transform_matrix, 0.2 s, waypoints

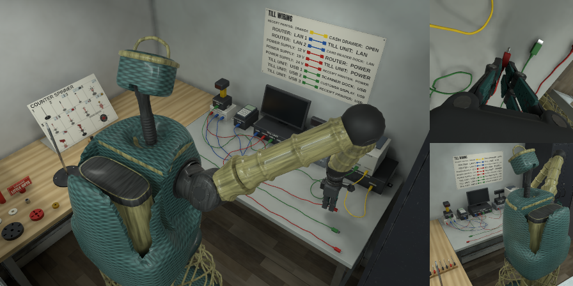R 525 -531 66, 1 -4 -100, -100 -2 0, 11. Base. Camera -584 -715 1314, 62 44 -65, 56 -83 -3
matrix: 0.017 -1.000 0.006 0.525 -0.999 -0.018 -0.042 -0.531 0.042 -0.005 -0.999 0.066; gripper: 0.011
base: 0.000 0.000 0.000

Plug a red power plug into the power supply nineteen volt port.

matrix: 0.174 -0.985 0.005 0.528 -0.984 -0.174 -0.046 -0.527 0.046 0.003 -0.999 0.105; gripper: 0.000
